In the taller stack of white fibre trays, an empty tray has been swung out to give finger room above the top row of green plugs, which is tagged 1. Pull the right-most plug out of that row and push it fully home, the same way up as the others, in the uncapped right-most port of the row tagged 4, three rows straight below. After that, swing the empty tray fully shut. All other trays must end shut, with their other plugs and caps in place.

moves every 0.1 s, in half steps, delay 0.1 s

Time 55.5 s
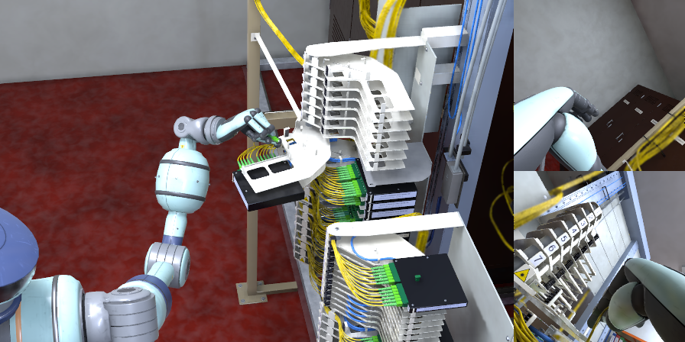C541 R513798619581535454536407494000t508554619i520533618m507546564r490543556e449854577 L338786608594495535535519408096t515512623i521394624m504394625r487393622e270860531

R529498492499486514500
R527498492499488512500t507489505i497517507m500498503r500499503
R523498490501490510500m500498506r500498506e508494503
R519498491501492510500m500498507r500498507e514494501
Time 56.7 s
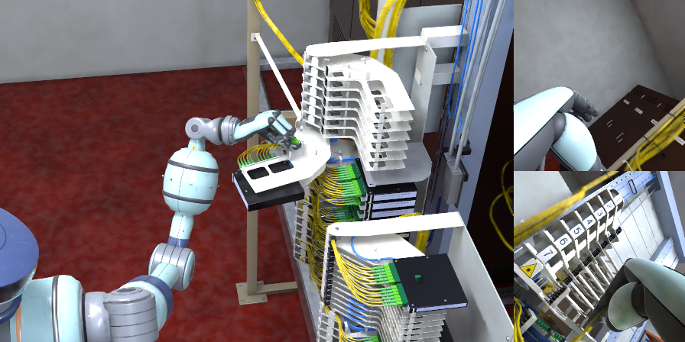C541 R521798617581547465550413500000t508551620i519537620m506544564r490542557e451854576 L338786608594495535535519408096t515512623i521394624m504394625r487393622e270860531

Rt508507498i501496498r500501499
Rt508510496i501493496
Rt507492504i498512505m500499503r500499502
Rm500498506r500498505
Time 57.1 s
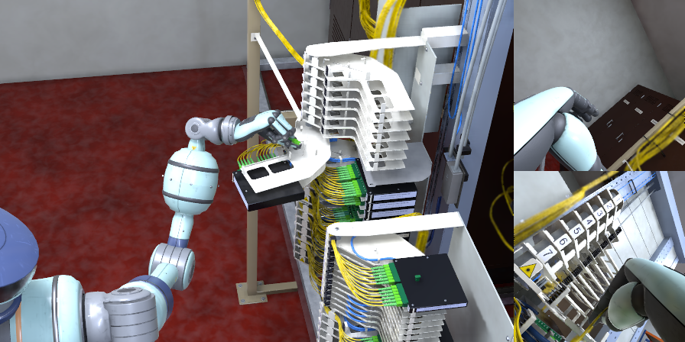C541 R521798617581547465550413500000t508551621i519539621m506545563r490543556e451854576 L338786608594495535535519408096t515512623i521394624m504394625r487393622e270860531

R500498496500500504500m500499508r500498507
R502500496498498506500t509518492i503484491m500500503r500499502
R502500496497494508500t510520490i504482489m500501498r500501498
R502500496499494510500t510520490r500500497
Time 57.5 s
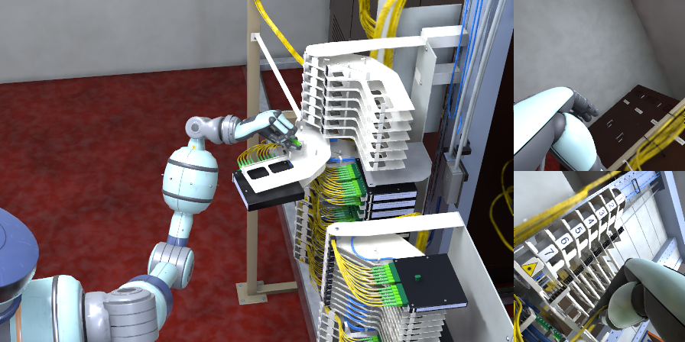C541 R521799617580549466553415502000t508552621i519537620m506544568r490541560e450854577 L338786608594495535535519408096t515512623i521394624m504394625r487393622e270860531

R504500496499492514500t509516492m500500497r500501497
R506502496497492518500t509510496i502492495m500500497r500501497e501484508
R504502496497492518500t508508497i501494496e512484507
R504500496497490516500t508504499i500498499m500501498r500501498
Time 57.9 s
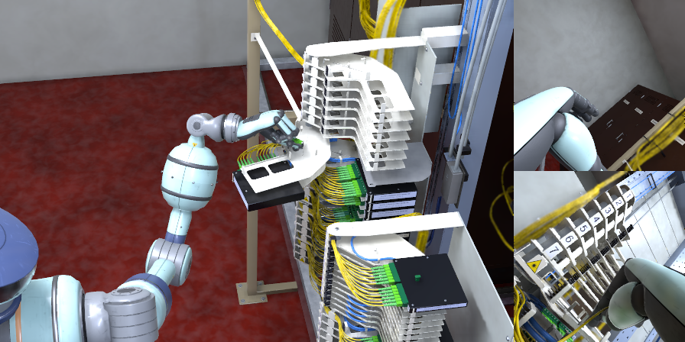C541 R522800617575558470563423507000t508553620i519536619m506545564r490543557e451852578 L338786608594495535535519408096t515512623i521394624m504394625r487393622e270860531

R504500496497490516500t508502500i500499500
R504500496497492518500m500500499
R504502496499492518500t506490504i497513505m500499501r500500501
R504502496499492516500t506491504m500498505r500498505
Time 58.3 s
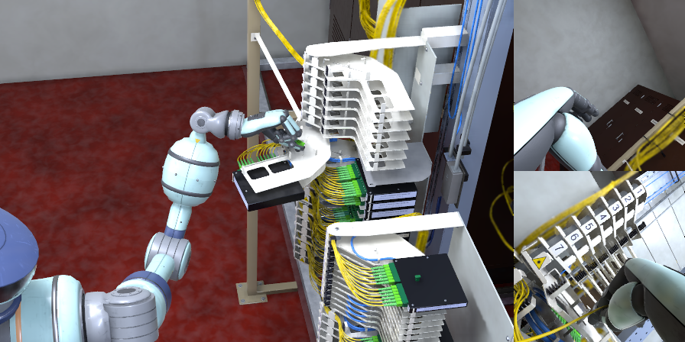C541 R523801617569567473572431513000t509551621i520540622m506545563r490543556e449848580 L338786608594495535535519408096t515512623i521394624m504394625r487393622e270860531

R504500496499492514500m500498507r500498507e499484508
R502502496499492514500t507494503m500499507r500498507e510486505
R502500496499494510500m500500506r500499505
hold
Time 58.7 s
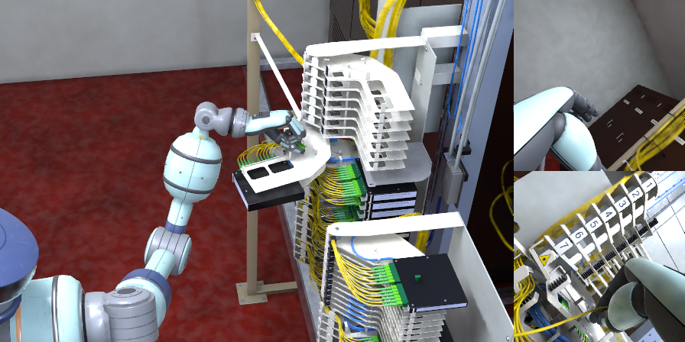C541 R523801617564573476577439518000t507548622i518542623m506543571r490541564e450846581 L338786608594495535535519408096t515512623i521394624m504394625r487393622e270860531

Rm500500503r500500502
Ri501505502
Rr500500501
hold
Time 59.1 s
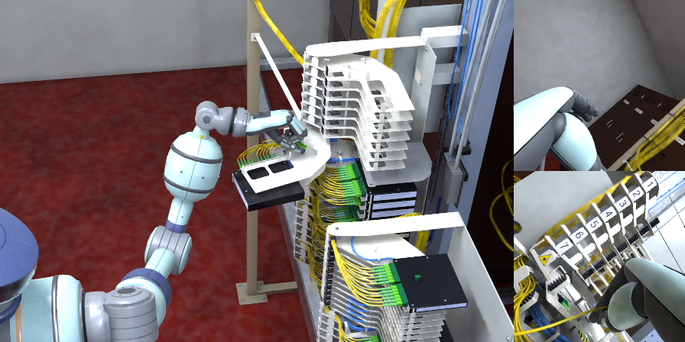C541 R523801617564573477577439518000t508547622i519542623m506543574r490541566e449846581 L338786608594495535535519408096t515512623i521394624m504394625r487393622e270860531

Ri501505502
hold
hold
hold
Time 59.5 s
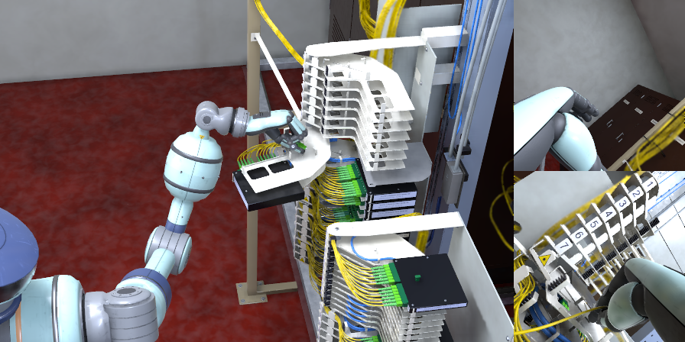C541 R523801617564573477577439518000t509547623i520543623m506543574r490540566e449846581 L338786608594495535535519408096t515512623i521394624m504394625r487393622e270860531

hold
hold
hold
R502498496t506494502i497509503
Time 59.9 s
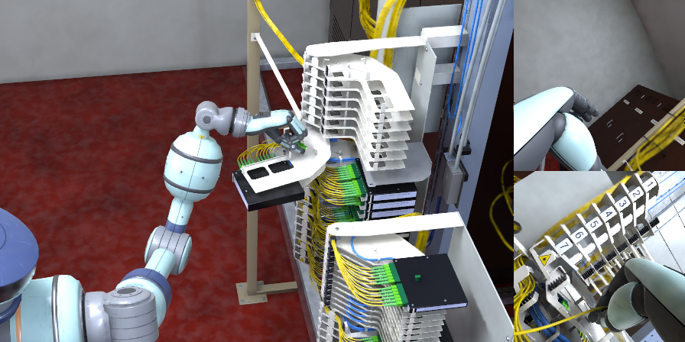C541 R523801617564573477577439518000t509547623i520543623m506543574r490540566e449846581 L338786608594495535535519408096t515512623i521394624m504394625r487393622e270860531

R504498498t505491502i497513503
R504498498t505487502i497516503
R504498498t506486502i499517503
R504498498
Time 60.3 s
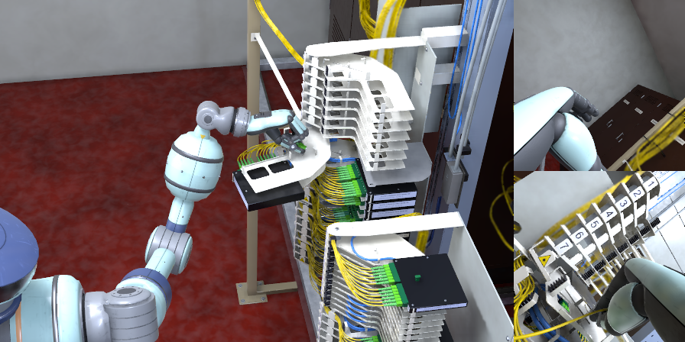C541 R524801618564573477577439518000t509541622i518549625m506543574r490540566e450845581 L338786608594495535535519408096t515512623i521394624m504394625r487393622e270860531

Rt505491502
Ri499504500
Rt502496501
Rt503495501
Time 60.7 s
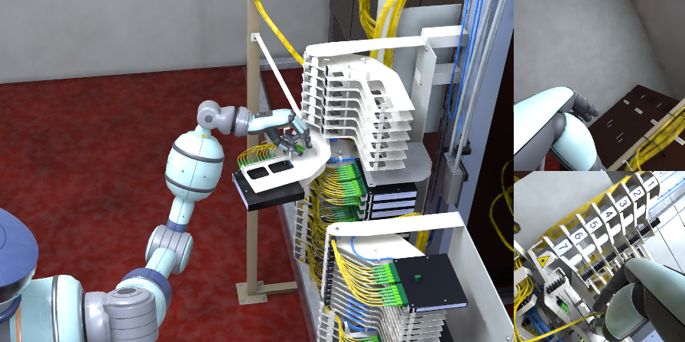C541 R524801618564573477577439518001t513536624i517561626m506543574r490540566e450845581 L338786608594495535535519408096t515512623i521394624m504394625r487393622e270860531

Ri499500499
Rt504495501
Rt504495501
R502502498t504495502
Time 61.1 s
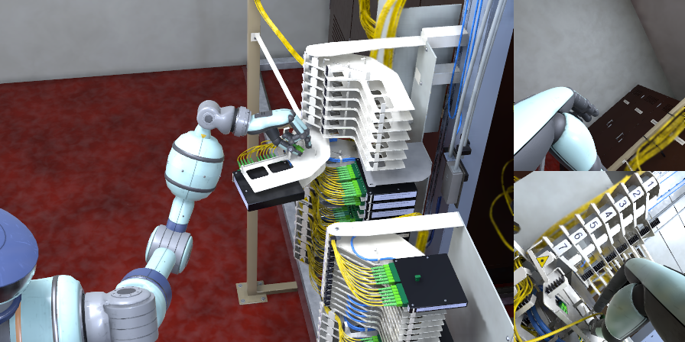C541 R524801617564573477577439518002t514535623i516560625m506543574r490540566e450845581 L338786608594495535535519408096t515512623i521394624m504394625r487393622e270860531

Rt504494502
Rt504494502
hold
Rt504494501
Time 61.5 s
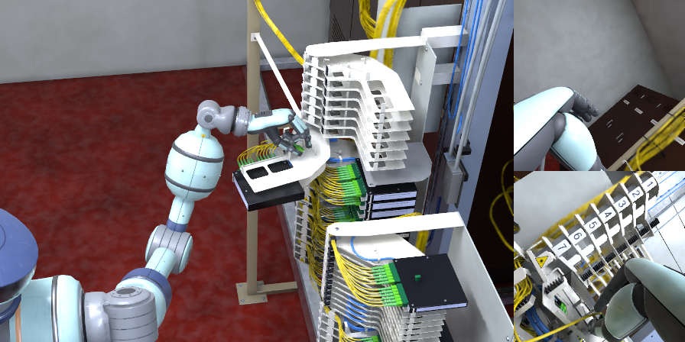C541 R524801617564573477577439518003t514534624i516560625m506543574r490540566e450845581 L338786608594495535535519408096t515512623i521394624m504394625r487393622e270860531

hold
R500504498t505493501
R498504498t505493502
R494502498
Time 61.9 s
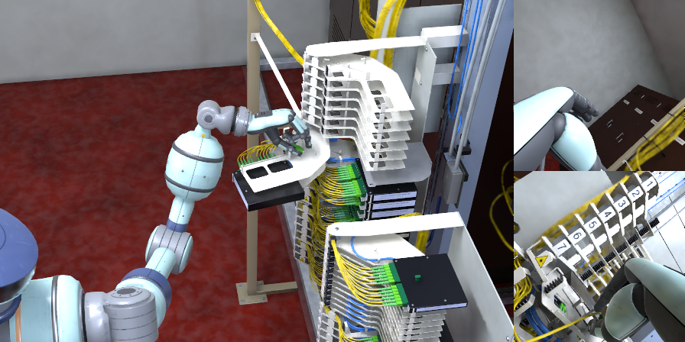C541 R524800617564573477577439518003t515534624i516560625m506543574r490540566e450845581 L338786608594495535535519408096t515512623i521394624m504394625r487393622e270860531

R492502499
R492504499t503493502
R492504499t503493502
R494502500
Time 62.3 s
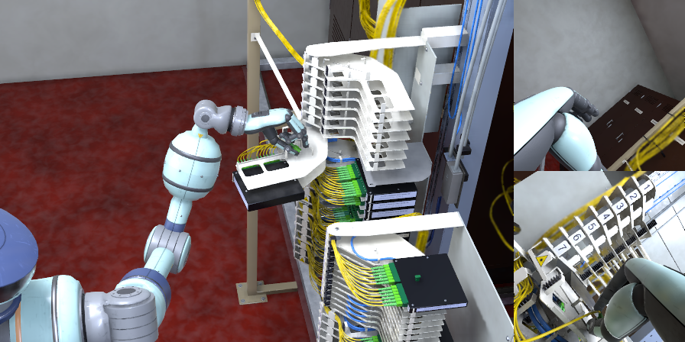C541 R522800617564573477577439518003t516534624i516560625m506543574r490540566e449845581 L338786608594495535535519408096t515512623i521394624m504394625r487393622e270860531

R496502500t502492501
Rt501492501
hold
hold
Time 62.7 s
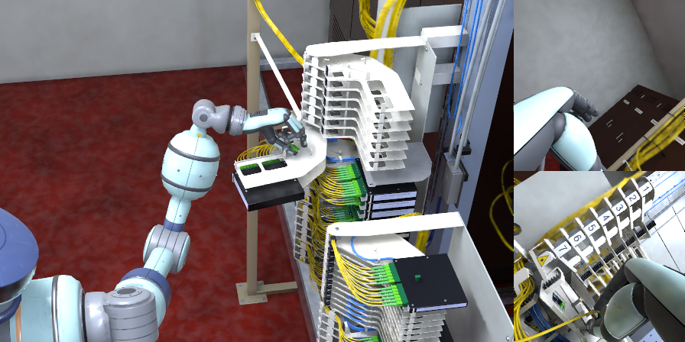C541 R522800618564573477577439518003t516533624i516560625m506543574r490540566e449845581 L338786608594495535535519408096t515512623i521394624m504394625r487393622e270860531

R498500498502500502500t501492502
R500498498504500504500t500492502
R500498496506500506500
R502498496507500509500
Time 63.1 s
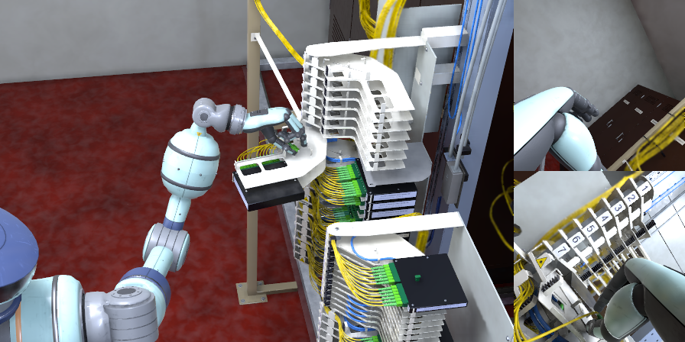C541 R521800618562575478578440517005t516532625i516560625m506543574r490540566e448844582 L338786608594495535535519408096t515512623i521394624m504394625r487393622e270860531

R502500494511500511500e500484506
R502500494513500513500e506486504
R502500494513500515500t500495500e510484505
R502500494513500513500t499495500
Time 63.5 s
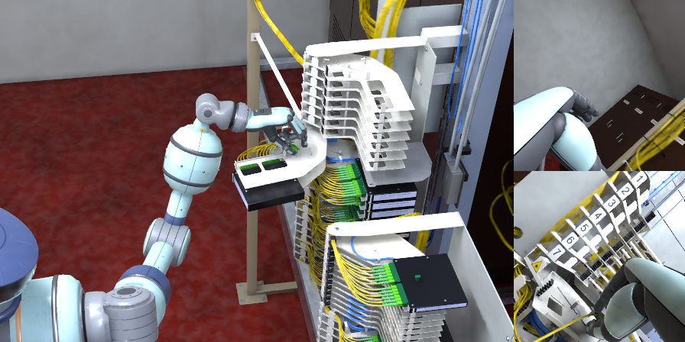C541 R522800618555582485584446512005t516531625i516560625m506543574r490540566e450840583 L338786608594495535535519408096t515512623i521394624m504394625r487393622e270860531

R504500494513500513500
R503500492513500513500
R503500492513500513500t499496501e500488504
R503500492511500511500t498497501
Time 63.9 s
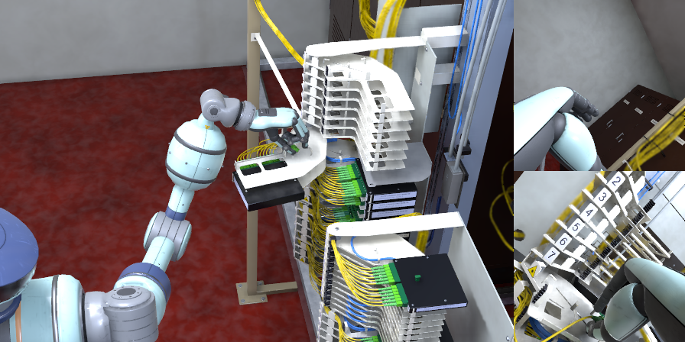C541 R522800617547588494588453507006t516531624i516560625m506543574r490540566e450837584 L338786608594495535535519408096t515512623i521394624m504394625r487393622e270860531

R502500494508498507500
R502500496504498504500t498497501
R500500496502500502500
Rt498498500
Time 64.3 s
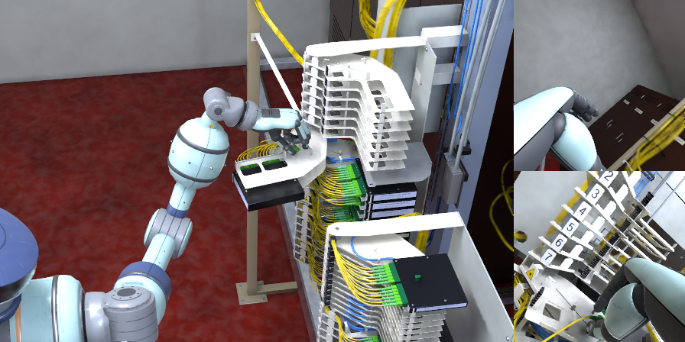C541 R522800617544590497590457505005t516531625i516560625m506543574r490540566e450836584 L338786608594495535535519408096t515512623i521394624m504394625r487393622e270860531

Rt498498500
hold
Rt498498500
hold
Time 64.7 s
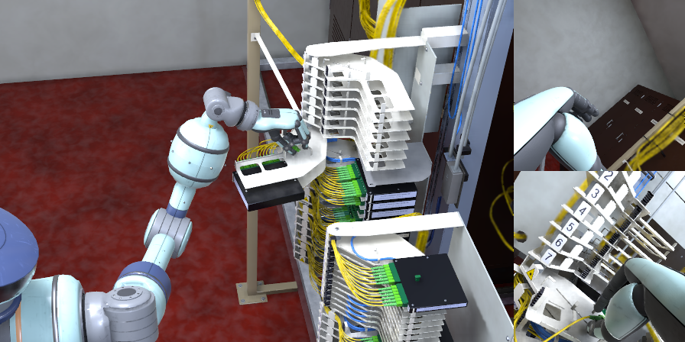C541 R522800617544590497590457505005t515532625i516560625m506543574r490540566e450836584 L338786608594495535535519408096t515512623i521394624m504394625r487393622e270860531

Rt498498500
R500498498
R498498500t498499500
R494498500
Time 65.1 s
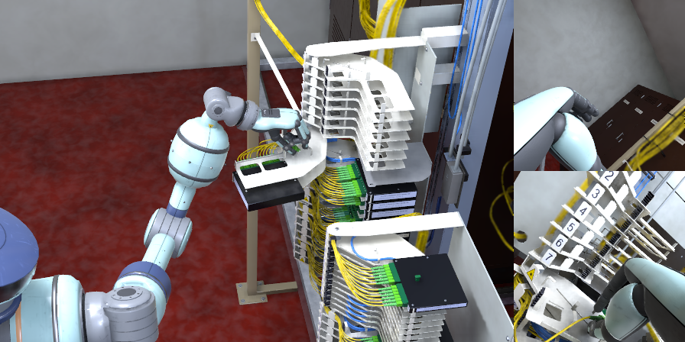C541 R522800618543590497590457505005t514532624i516560625m506543574r490540566e450836584 L338786608594495535535519408096t515512623i521394624m504394625r487393622e270860531

R494498502
R494498502
R494498502t501501500
R496498502
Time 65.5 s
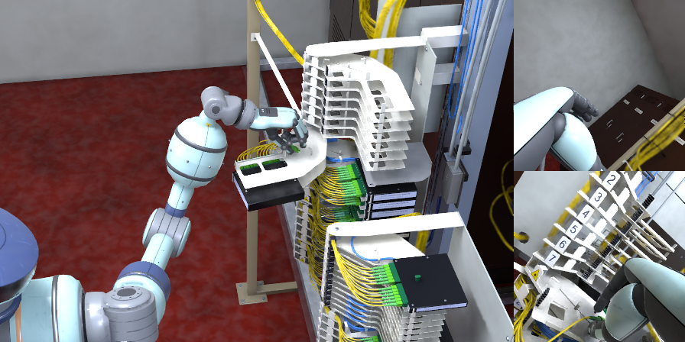C541 R520800619544590497590456505006t513531624i516560625m506543574r490540566e449836584 L338786608594495535535519408096t515512623i521394624m504394625r487393622e270860531

R498498500
Rt501501500
hold
hold
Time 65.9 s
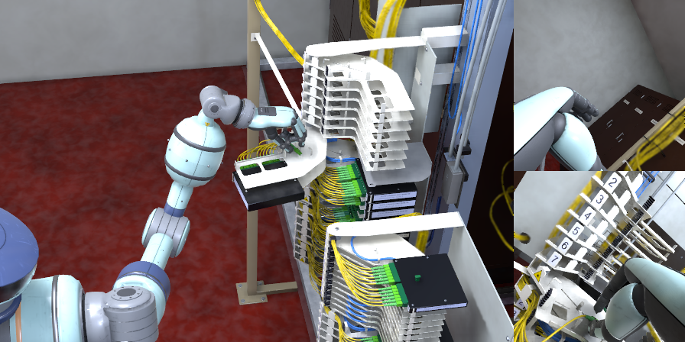C541 R520800619544590497590456505004t515533624i516560625m506543574r490540566e449836584 L338786608594495535535519408096t515512623i521394624m504394625r487393622e270860531

hold
R498498496
R496498494
R496496494
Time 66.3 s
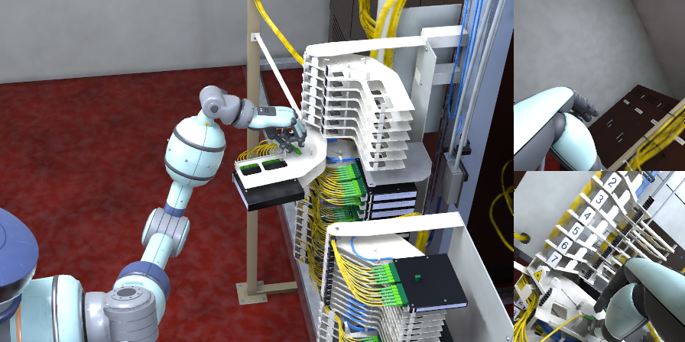C541 R520800619544590497590456505004t515533624i516560625m506543574r490540566e448836584 L338786608594495535535519408096t515512623i521394624m504394625r487393622e270860531

R496494494
R494492494
R494490494
R496486494
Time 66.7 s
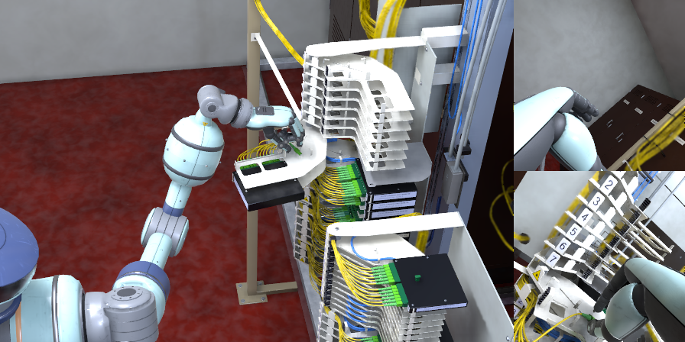C541 R519799618544590497590456505004t515533624i516560625m506543574r490540566e448835585 L338786608594495535535519408096t515512623i521394624m504394625r487393622e270860531

R496484494
R498484496
R498484496
hold
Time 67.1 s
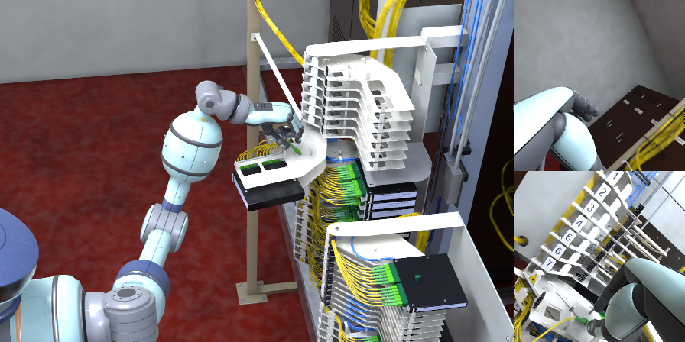C541 R518796618544590497590457505004t515533624i516560625m506543574r490540566e448832585 L338786608594495535535519408096t515512623i521394624m504394625r487393622e270860531

R500496496
hold
hold
R502498498494496502500
R502500500486490503500
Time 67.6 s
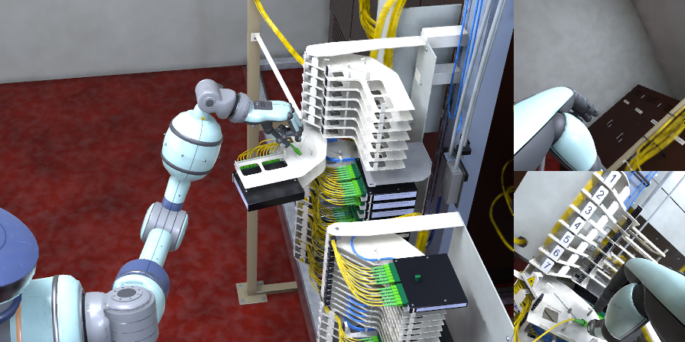C541 R518795618543590496590457507004t515533624i516560625m506543574r490540566e448832586 L338786608594495535535519408096t515512623i521394624m504394625r487393622e270860531

R502502500479486507500
R504502500473482508500
R504502502469480508500
R504504502469480508500
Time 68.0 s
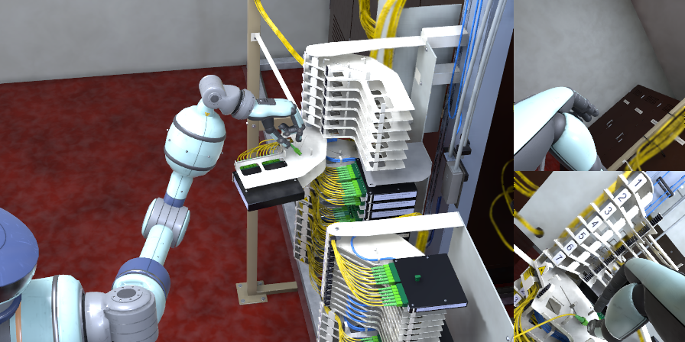C541 R518796618540590484590465527004t515533624i516560625m506543574r490540566e449829586 L338786608594495535535519408096t515512623i521394624m504394625r487393622e270860531

R504502502471480508500
R504502502471480508500
R506504500469480508500
R506504500469480508500e485472507
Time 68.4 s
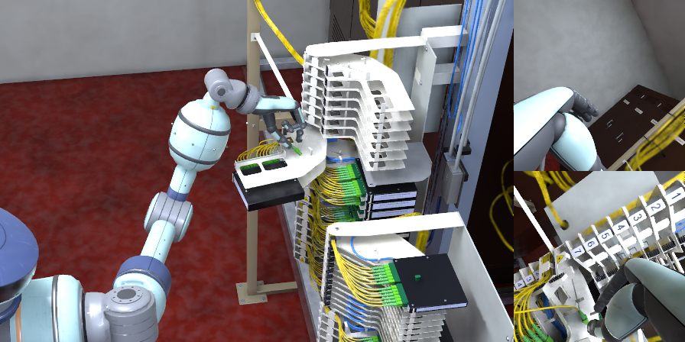C541 R519797619538587469586479547004t515533624i516560625m506543574r490540566e451825587 L338786608594495535535519408096t515512623i521394624m504394625r487393622e270860531

R504504502471480510500
R500502504471478508500
R502504500469480508500
R504504500471480508500
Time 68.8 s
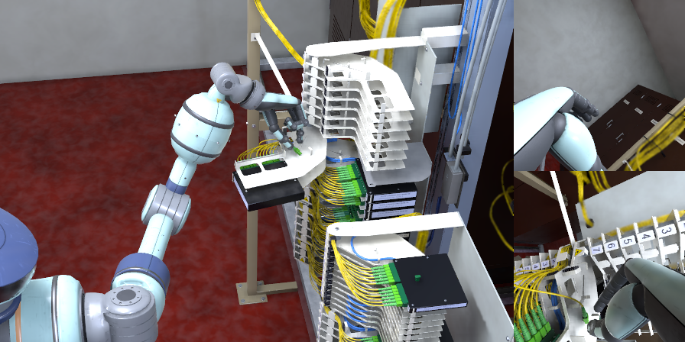C541 R520798620538581455578498563004t515533624i516560625m506543574r490540566e450820587 L338786608594495535535519408096t515512623i521394624m504394625r487393622e270860531

R504504500475484506500
R502502498482488505500e496484502
R500500498490492503500
hold
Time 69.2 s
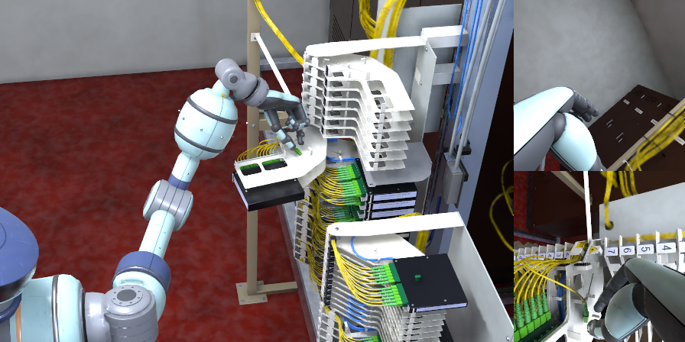C541 R520798620540575448571511570004t515533624i516560625m506543574r490540566e450818588 L338786608594495535535519408096t515512623i521394624m504394625r487393622e270860531

hold
hold
R503500492t500498500i499502500
R503502490
R503506492
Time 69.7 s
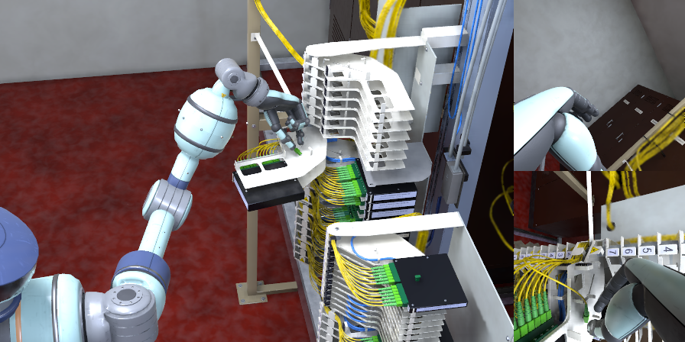C541 R520799619540575448571511570005t515532624i516561625m506543574r490540566e450818587 L338786608594495535535519408096t515512623i521394624m504394625r487393622e270860531

R500510496
R500510496
R500508496
R500504496
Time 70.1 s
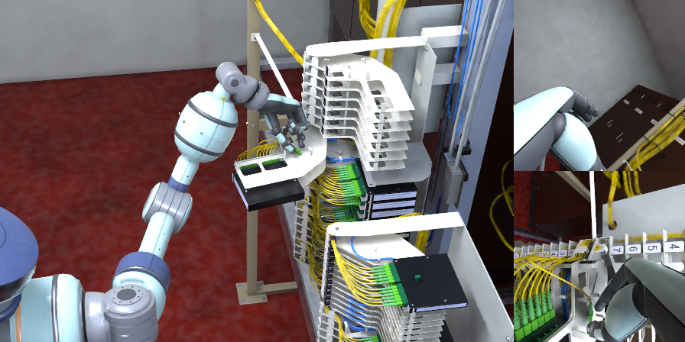C541 R521801619540575448571511570007t515531624i515562625m506543574r490540566e450820587 L338786608594495535535519408096t515512623i521394624m504394625r487393622e270860531

R500504496i500501500
R500504498
hold
hold
